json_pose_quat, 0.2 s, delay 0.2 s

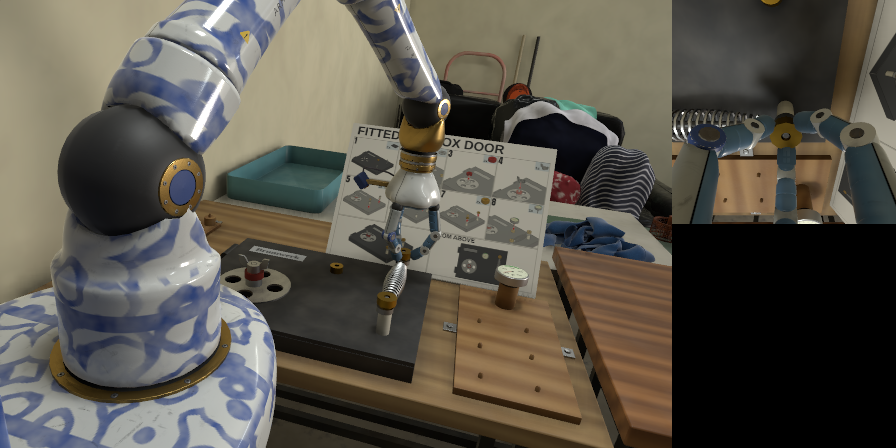R 511 -194 83, 0 0 -100, 87 -50 0, 21, tips 0 -18 146, 18 7 146, -15 11 145. Camera -272 -256 414, 91 22 -35, 27 -96 9
{"arm": {"position": [0.511, -0.194, 0.083], "rotation": [0.001, -0.865, -0.501, 0.000], "gripper": 0.021, "thumb": [0.000, -0.018, 0.146], "index": [0.018, 0.007, 0.146], "middle": [-0.015, 0.011, 0.145]}}

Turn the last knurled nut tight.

{"arm": {"position": [0.511, -0.193, 0.083], "rotation": [-0.002, -0.928, -0.372, -0.002], "gripper": 0.005, "thumb": [0.000, 0.005, 0.134], "index": [-0.014, -0.003, 0.127], "middle": [0.008, -0.009, 0.127]}}
